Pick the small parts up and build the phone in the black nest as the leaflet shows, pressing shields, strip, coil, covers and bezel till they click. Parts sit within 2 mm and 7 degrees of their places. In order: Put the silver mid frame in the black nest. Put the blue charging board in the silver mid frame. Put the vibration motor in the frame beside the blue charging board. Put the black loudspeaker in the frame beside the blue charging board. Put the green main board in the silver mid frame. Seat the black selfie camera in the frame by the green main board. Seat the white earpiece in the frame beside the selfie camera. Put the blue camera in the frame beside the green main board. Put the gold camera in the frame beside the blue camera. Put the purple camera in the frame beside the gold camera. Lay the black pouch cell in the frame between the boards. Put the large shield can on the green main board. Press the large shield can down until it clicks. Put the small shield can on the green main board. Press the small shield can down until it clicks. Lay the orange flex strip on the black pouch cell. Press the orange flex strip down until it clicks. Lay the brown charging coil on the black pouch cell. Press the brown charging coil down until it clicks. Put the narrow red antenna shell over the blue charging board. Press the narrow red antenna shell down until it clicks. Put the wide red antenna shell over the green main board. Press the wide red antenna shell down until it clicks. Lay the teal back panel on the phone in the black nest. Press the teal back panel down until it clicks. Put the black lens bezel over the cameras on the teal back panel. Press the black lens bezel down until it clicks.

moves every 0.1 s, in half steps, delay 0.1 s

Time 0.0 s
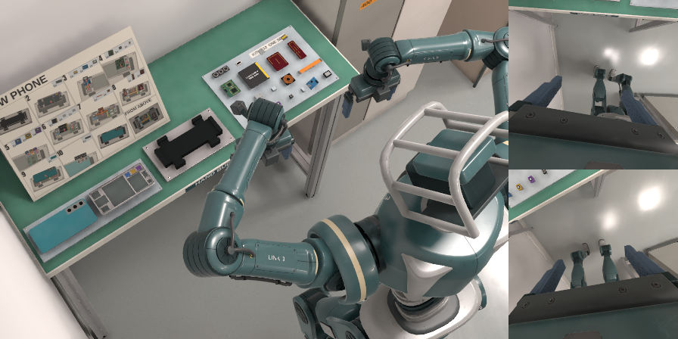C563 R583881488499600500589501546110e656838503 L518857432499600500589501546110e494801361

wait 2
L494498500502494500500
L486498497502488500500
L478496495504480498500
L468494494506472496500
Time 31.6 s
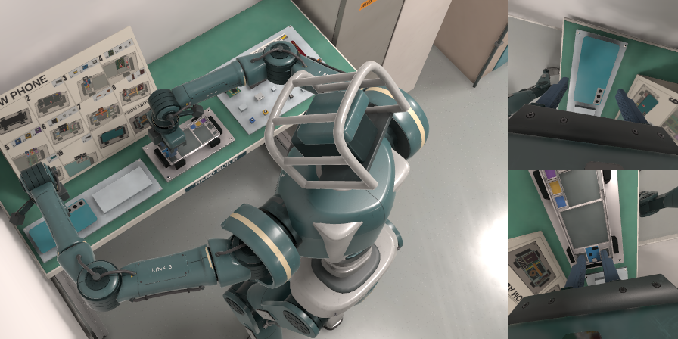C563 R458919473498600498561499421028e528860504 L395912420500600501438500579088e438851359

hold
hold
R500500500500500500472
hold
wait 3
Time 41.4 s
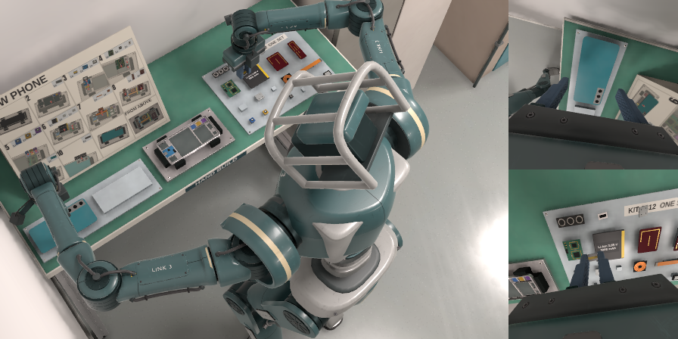C563 R504916530500600500574500567017e578855537 L395912420500600500438500579088e438851359

R436500407500504502500
R438502412
R438500412500502500500
R436498409500504500500
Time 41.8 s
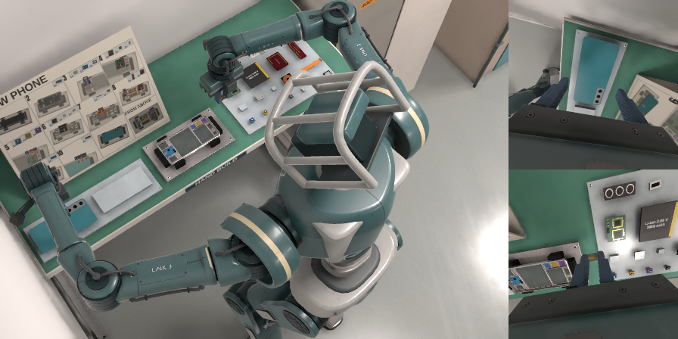C563 R490916510500600500576500565017e561856532 L395912420500600500438500579088e438851359

R434500407
R436500411500502502500
R438500412500502502500
R438500410500502502500
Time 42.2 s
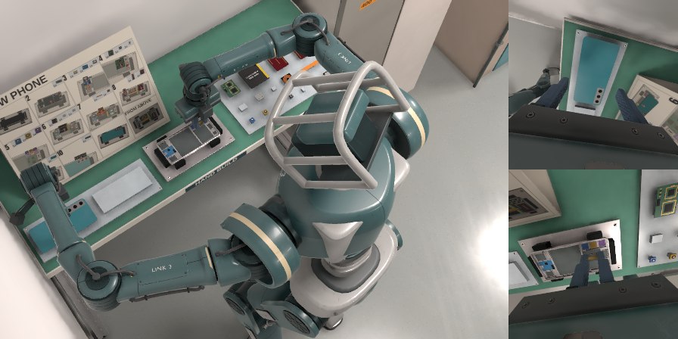C563 R476916490501600500578499563017e544857521 L395912420500600500438500579088e438851359

R443504418500502502500
R453508431
R467516452500502500500
R482522473
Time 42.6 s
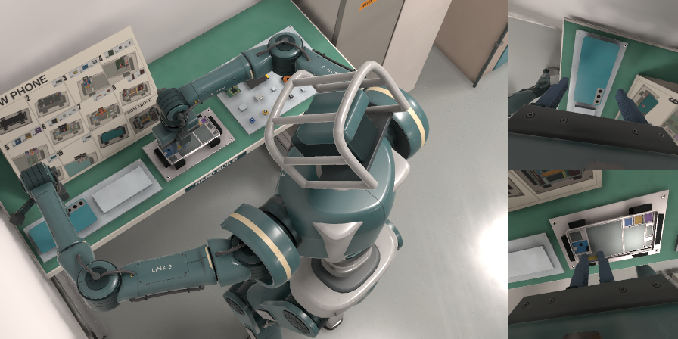C563 R464917472500600500579500562017e530858507 L395912420500600500438500579088e438851359

R491516489
R498506498
R500502500
hold
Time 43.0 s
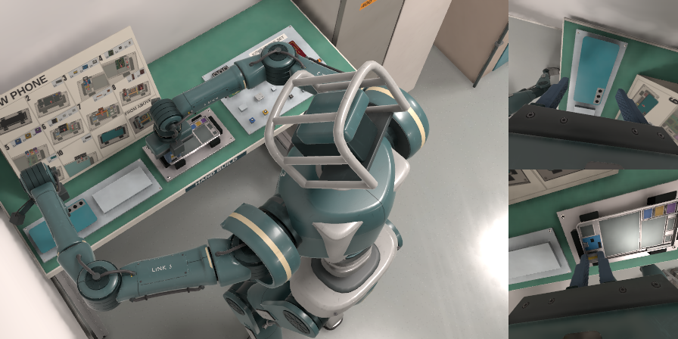C563 R461920468500600500579500561017e527859503 L395912420500600501438500579088e438851359

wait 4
R500502500
R502504500
R502504500500498502500
hold
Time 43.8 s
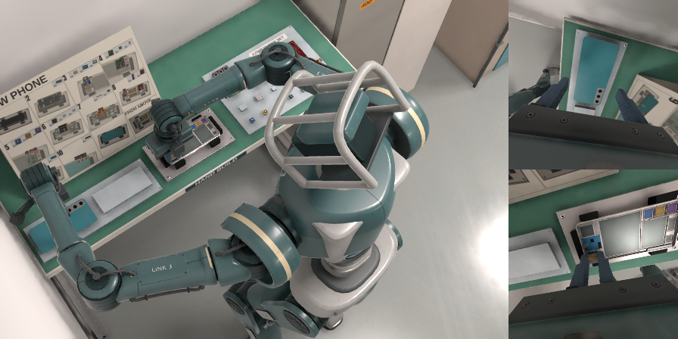C563 R461921468500600500579500561017e527860503 L395912420501600501438500579088e438851359

R500502500500500500500
hold
R500500500
hold
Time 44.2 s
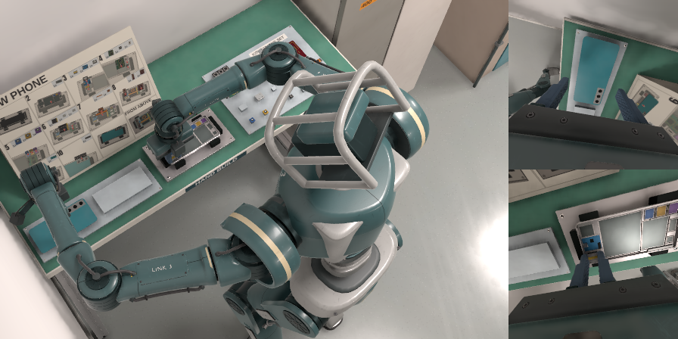C563 R462921468500600500579500562017e528860503 L395912420500600501438500579088e438851359

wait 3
R498498502
R496496502
R498498500
R502502498
hold
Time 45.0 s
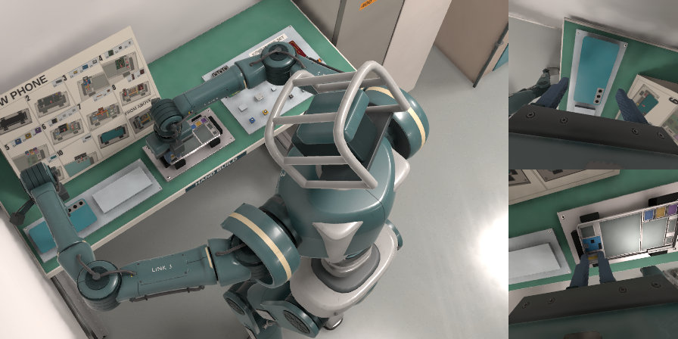C563 R461920468500600500579500562017e527860503 L395912420501600501438500579088e438851359

hold
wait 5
R500500500500500500510
R500500500500500500505
hold
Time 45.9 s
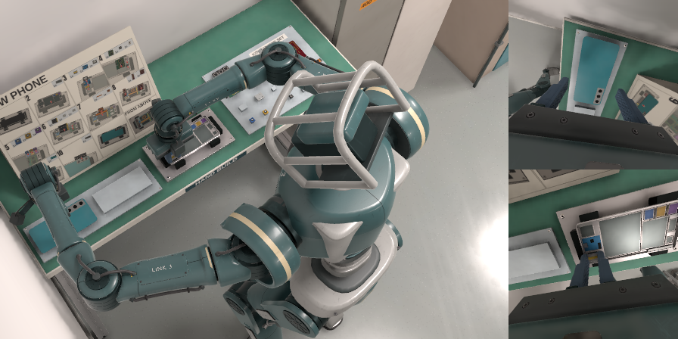C563 R461921468500600500579500562020e528860503 L395912420500600501438500579088e438851359

hold
R500498500500500500514
R500494500
R500490500
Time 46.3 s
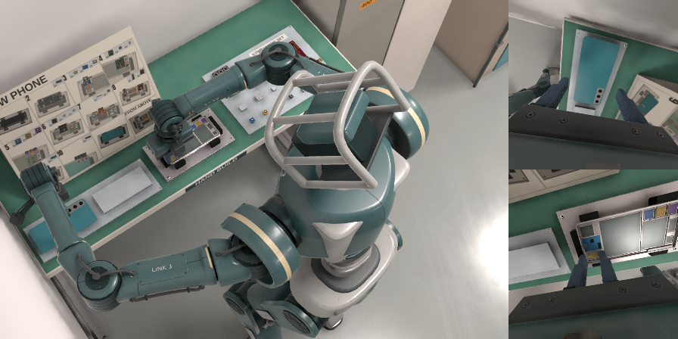C563 R461921468500600500579500562027e528860503 L395912420500600501438500579088e438851359

R500488500
R500490500
hold
hold
